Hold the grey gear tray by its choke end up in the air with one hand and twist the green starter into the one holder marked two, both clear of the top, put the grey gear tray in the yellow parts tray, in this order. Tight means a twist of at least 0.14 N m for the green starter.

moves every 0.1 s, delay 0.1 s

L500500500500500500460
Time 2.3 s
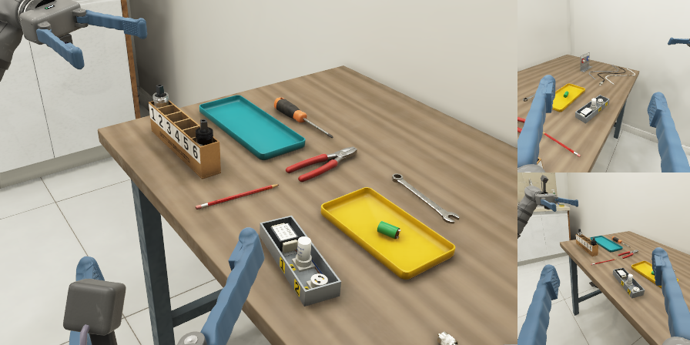C532 R483580343503507600597477499124e417626262 L444578471582508443443507418124e351634466

L505501498498500501460
L513502495496500503460
L527505489491501507500
L542508482485501512460
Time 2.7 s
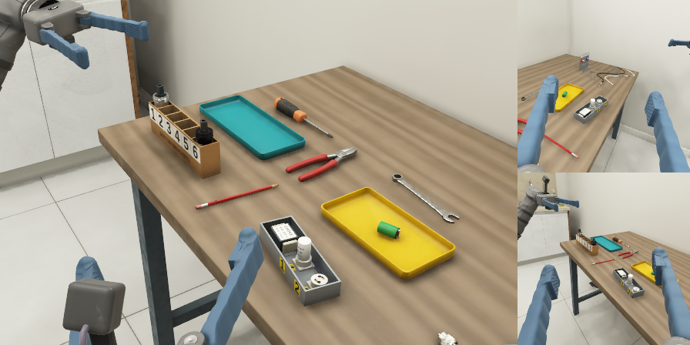C532 R483579343503507600597477499124e417626262 L446578470582508443443504418106e352634466

L554511475481502516460e539505501
L561513469480502518471e546505499
L563515464481502520500e549504498
L562517460483502521500e548502498
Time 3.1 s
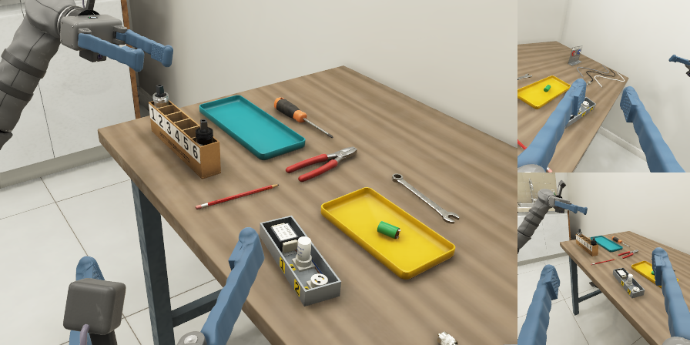C532 R483580343503507600597477499124e417626262 L463582462579509439442477422048e363636467

L560519457485502522500e547499498
L558520454487502523500e548497497
L555522452490501524500e548495497
L553523449492501525500e549493497
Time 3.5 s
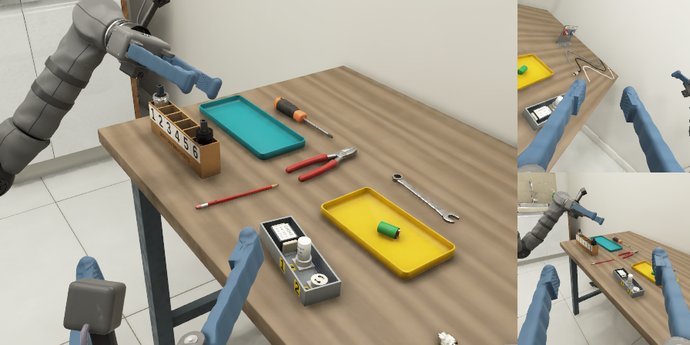C532 R483580343503507600597477499124e417626262 L483588448573518434449451430048e379636466

L550525448495500526500e550490497
L548527447497499527500e552487497
L545530447501498529500
L543532446503497530500e553474510
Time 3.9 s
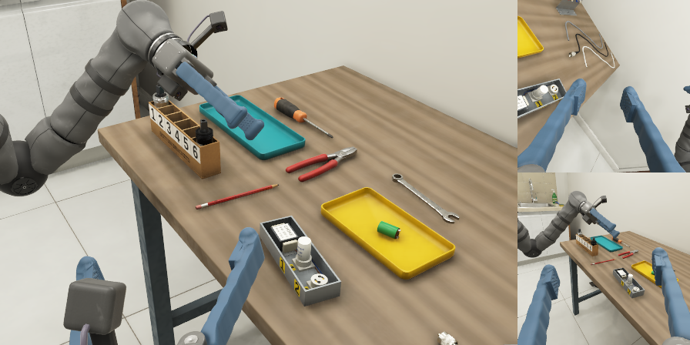C532 R483580343503507600597477499124e417626262 L499596431565534432465434433048e395633465

L541534450507494531500e553464521
L538535455510492530500e554455527
L535535464514489529500e557447525
L532534473517486528500e558442518
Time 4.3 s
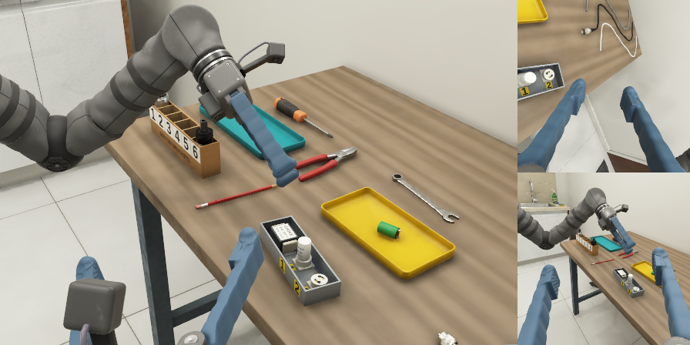C532 R483580343503507600597477499124e417626262 L513607415553559439493432427048e413623470

L530532485520483525500e558438511
L530530496522481522500e555436504
L531528507523479518500e551435499
L532525517524477514500e546436493
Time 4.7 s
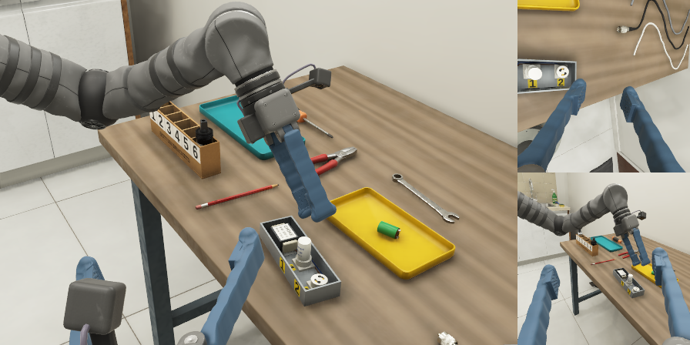C532 R483580343503507600597477499124e417626262 L523618409541583463524451416048e432604474

L534524527526475509500e541439488
L535523535526475505500e537442483
L538525542526475501500e532448478
L540526546526475497500e529455470
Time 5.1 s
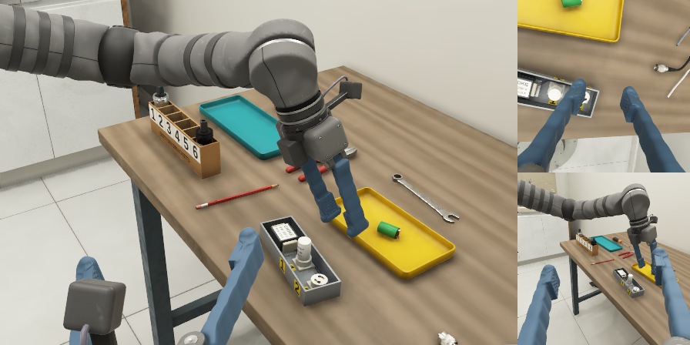C532 R483580343503507600597477499124e417626262 L534626417536593499551479417048e446584471

L542528548525476494500e526465463
L542530548524477491500e523476456
L537526542520481490500e518486455
L529520533516486491500e513494460
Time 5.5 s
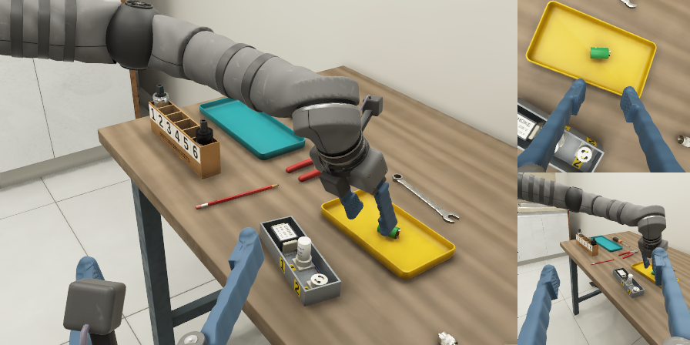C532 R483580343503507600597477499124e417626262 L548636433537586535572497431048e455571460

L519512520510491494500e508498471
L509507510
hold
hold
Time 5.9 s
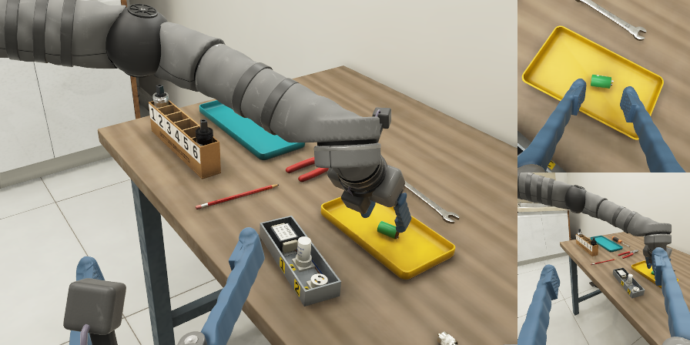C532 R483580343503507600597477499124e417626262 L554640440537579548579500439048e459569449

hold
hold
hold
L501504501
L503507504e501501496
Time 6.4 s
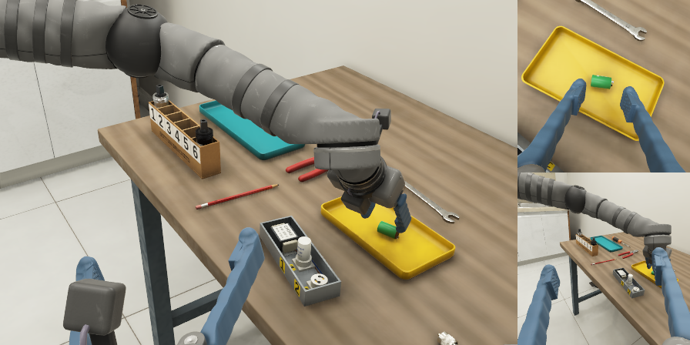C532 R483580343503507600597477499124e417626262 L554640440538579548579500439048e459569449

L506514508e501502492
L508518511e501504488
L509521513500499500500e501506486
L509520513e501508484
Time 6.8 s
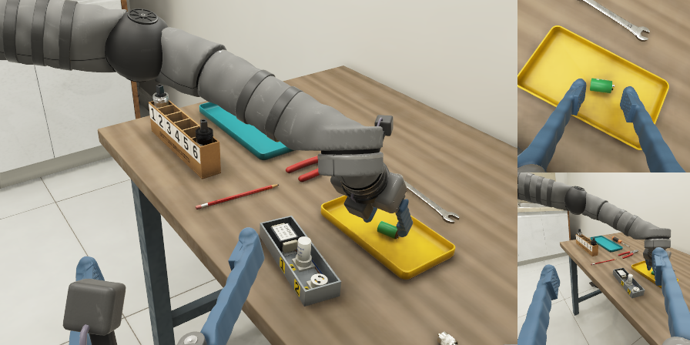C532 R483580343503507600597477499124e417626262 L556645442537579548579500439048e459570446

L509518511e501508484
L508515510500500499500e500508485
L506512507e500506488
L504508505
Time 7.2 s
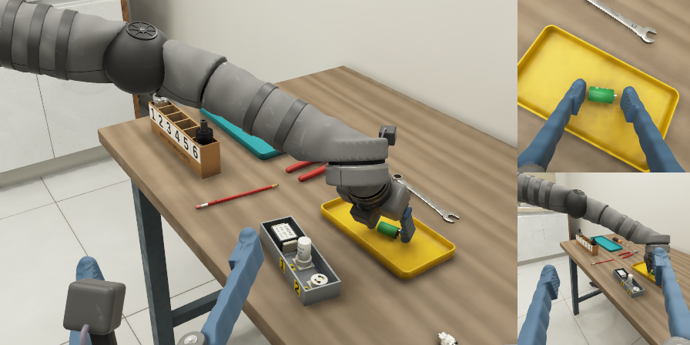C532 R483580343503507600597477499124e417626262 L558651446537579549580500439048e459573441

L502504502
L501502501
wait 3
L500501501500500500490
L500501501500500500490
L500501501500500500490
hold
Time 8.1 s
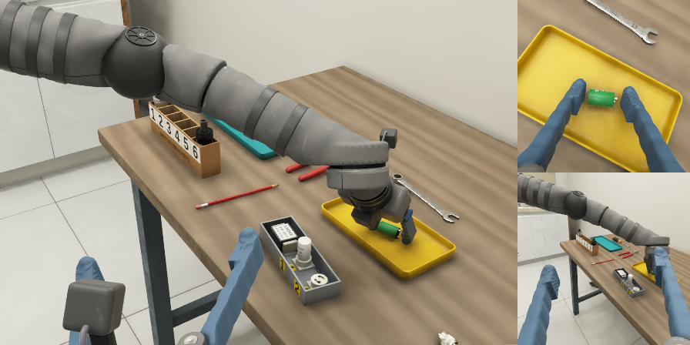C532 R483580343503507600597477499124e417626262 L559652447537579549579500439048e459574439

hold
L500501500500500500494
hold
hold
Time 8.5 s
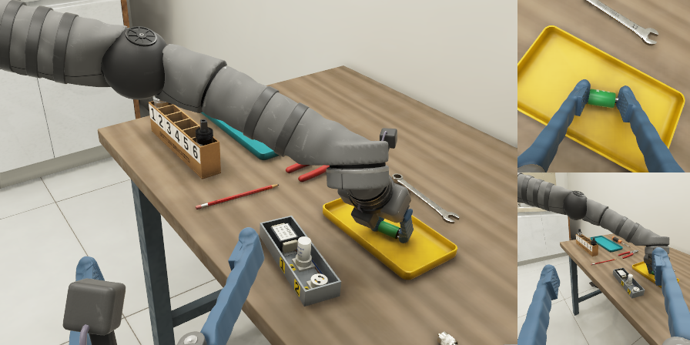C532 R483580343503507600597477499124e417626262 L559652447537579549579500439037e459574439

hold
L500501500500500500495
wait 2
L500499500
L500496500
L500487498
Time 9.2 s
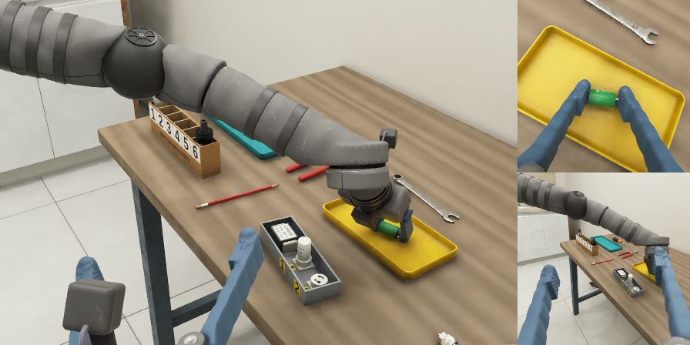C532 R483580343503507600597477499124e417626262 L559652447537579549579500439037e459574439

L499476496500501501500
L495467487498504502500
L490461474497507504500
L483462460495511507500
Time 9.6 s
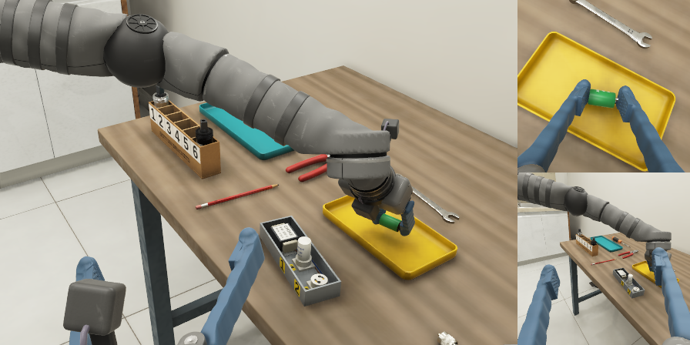C532 R483580343503507600597477499124e417626262 L559646445538579548578500438037e460569442

L478467446493514509500
L474476436492517511500
L471486431491518512500
L470496428491519512500
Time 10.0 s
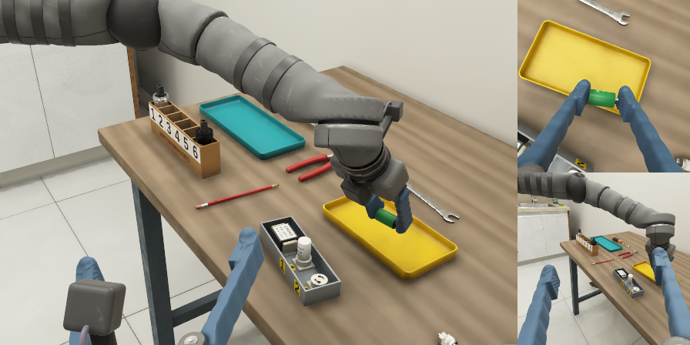C532 R483580343503507600597477499124e417626262 L553635430537585537569502427037e460558449

L470505428491519512500
L471516430492518512500
L472526435492516511500
L476533444493514510500
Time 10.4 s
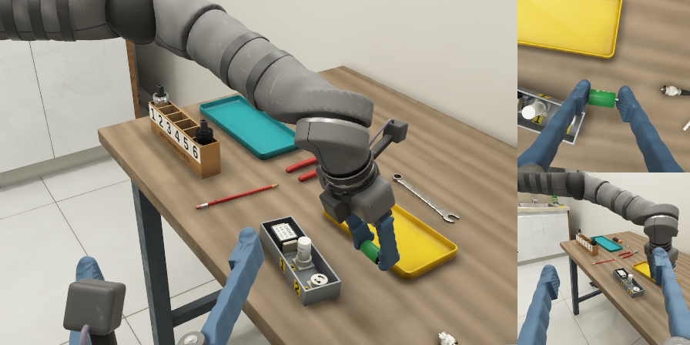C532 R483580343503507600597477499124e417626262 L543635407532592522552502414037e461557446

L481536457494511507500
L488536471496507505500
L494532485
L497525493
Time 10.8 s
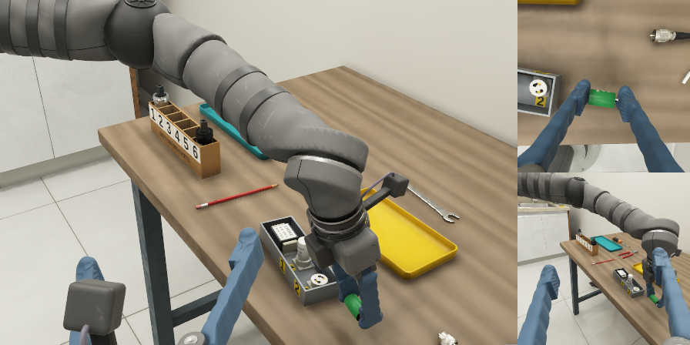C532 R483580343503507600597477499124e417626262 L536646392525596512540501408037e461564440

L499517498
L500510500
L500505500
hold
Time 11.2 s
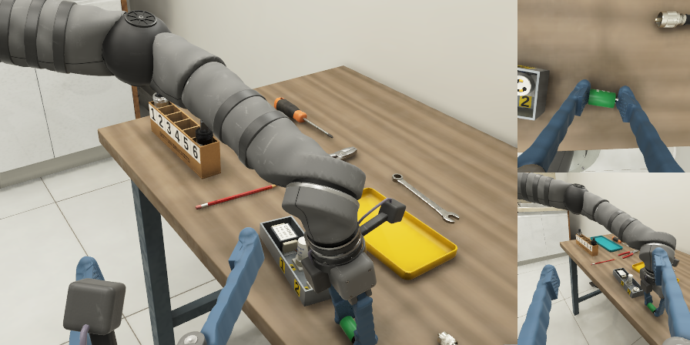C532 R483580343503507600597477499124e417626262 L535653390524596511539501408037e460568437

hold
hold
L500501500
L500502500
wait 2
R503504504498500500460 L500502500500500500540
R507509508496500500460 L500501500500500500540
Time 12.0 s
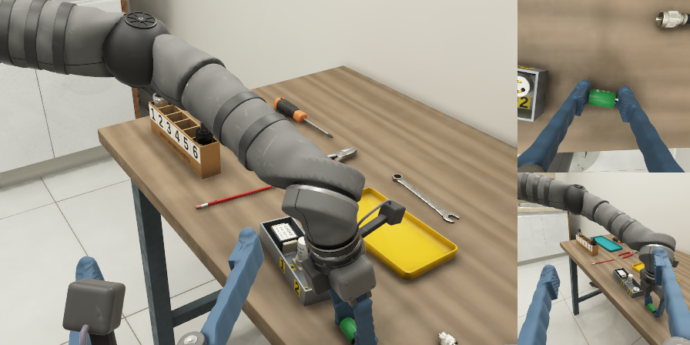C532 R483580343503507600597477499124e417626262 L535654390524596511539501408037e460569437

R513517516492499500460 L500500500500500500540
R518524522489499499500 L500500500500500500540
R522530527487499499460 L500499500500500500540
R524533530485499499460 L500496500500500500534
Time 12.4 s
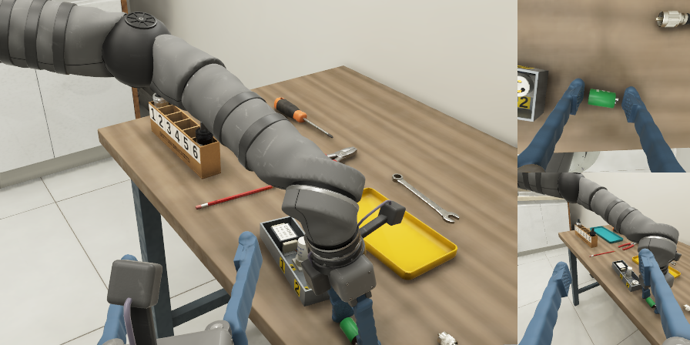C532 R487585348502516599597477502079e421624260 L535654390524596511539501408066e460569437

R525535531484499499460 L498489499
R525535532483499499475e542486500 L497480499
R525535533483499498500 L495467500499498500500
R525534533483499498500 L492458504498496501500
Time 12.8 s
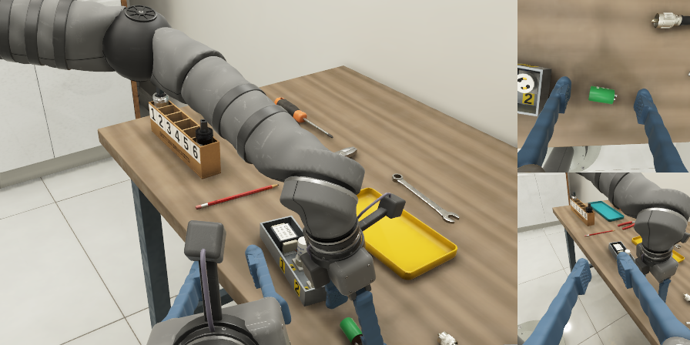C532 R495596359500532595597477508036e434619258 L535650390525596511539501408087e461567438

R526534533482499498500 L488457513496490502500
R525534534481499499500 L483463522493484503500
R525533534480499499500 L478473533490477505500
R525532534480499498500 L475482539488472505500
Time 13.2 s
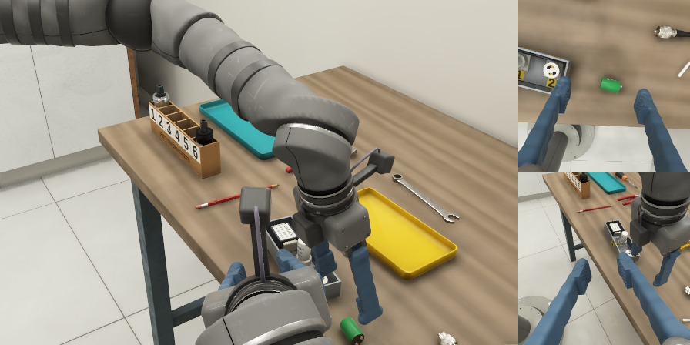C532 R503608370498551586596478515036e449614261 L531637394522597509550497413087e461558446

R525531534479499498500e551484534 L474489542487469506500
R525531534478499498500e550483540 L474494542486468506500
R524530533476499498500e550479544 L476497541486468507500
R524528531475498498500 L478499541486468507500
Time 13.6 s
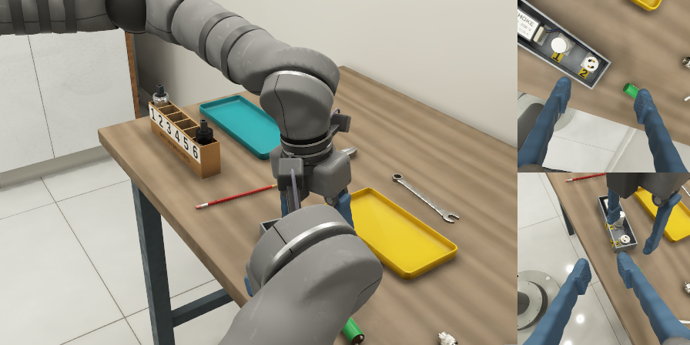C532 R512618381498569572596481521036e466609272 L522633407515599500576489436087e455558464

R523525528475498498500 L480499540486468507500
R522523524475498498500 L482500539486468506500
R521522519474498497500 L484501538486468506500
R521520515474498497500 L487503538486468506500
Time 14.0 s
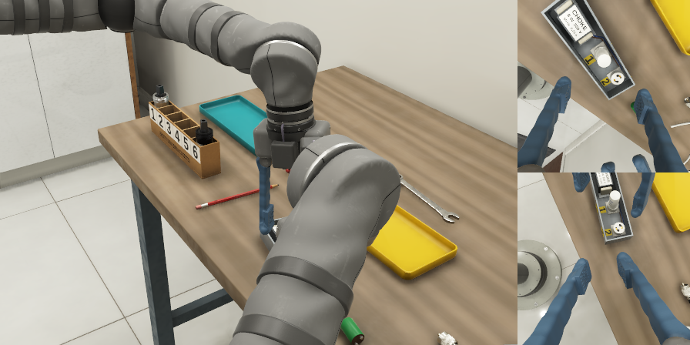C532 R519627390497587550595487529036e481600287 L516632420510599489595487470087e447562480

R522519510474498498500e532459547 L490505538486468506500
R522519506475498498500e529454545 L491506538487468506500
R523518501475498498500e524454543 L493507537487469506500
R523517497477498498500e518460542 L495506535488470505500
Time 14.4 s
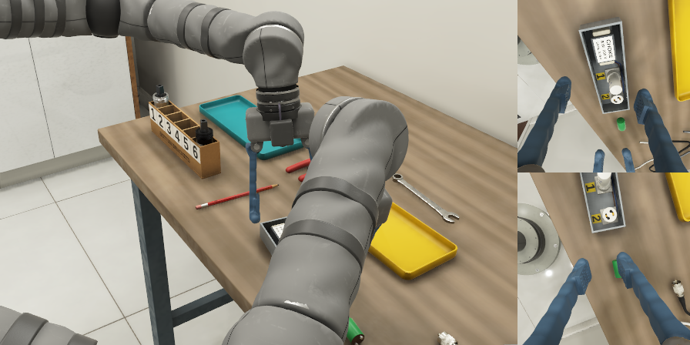C532 R526634394498597523594494534036e492588302 L512634433509597477599492508087e437569491

R520514496481498498500e512470536 L497506529490476504500
R515510496486499498500e507479527 L498504522492482503500
R509506497 L499503513
R504503498496500499500 L500501506498495501500
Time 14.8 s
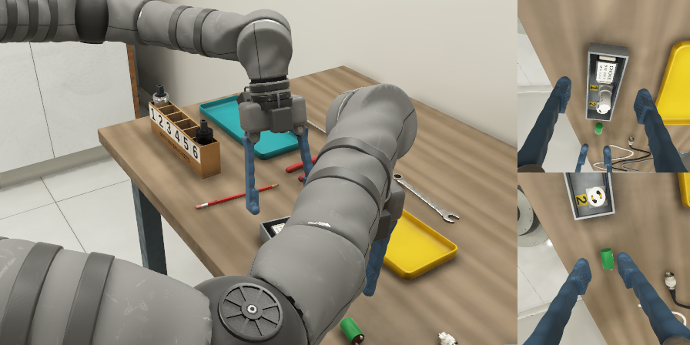C532 R532638393499600502593500537036e497576315 L511635442512594469594499534087e428574498

R502501499
hold
hold
hold
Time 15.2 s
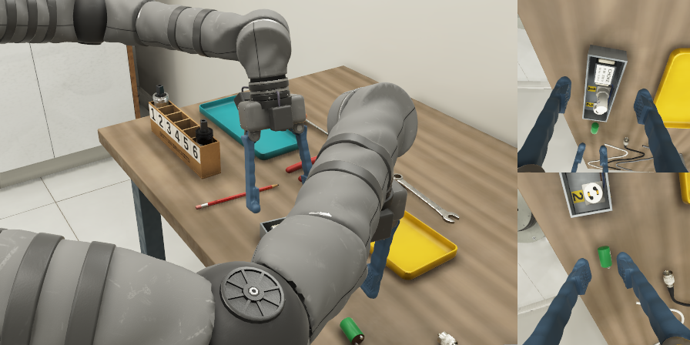C532 R533639392500600500593500537036e498575317 L511636443512594468593500537087e427574498

R500504500 L501504499
R500509500 L502509497
R500518501 L502518494
R501524501 L503525492
R501527501 L504529491
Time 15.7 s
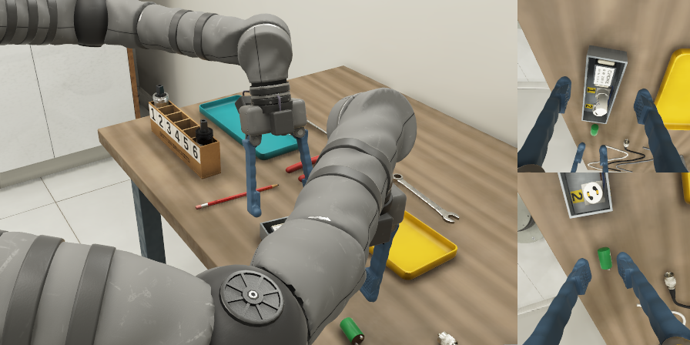C532 R533641392500600500593500537036e497576317 L512638442512594468593500537087e428576497

R500527501 L504529490
R500524501e498507502 L504526491
R500521500e499504501 L503522493
R500516500 L502517495
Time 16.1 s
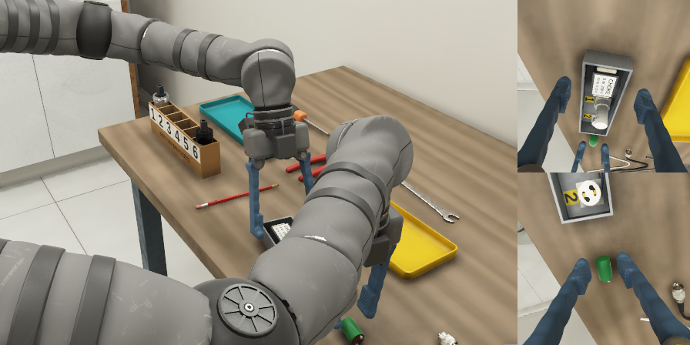C532 R533650393500600500593500537036e496580318 L513647439512594468593500537087e429580494

R500511500 L501511496
L501507498
hold
hold
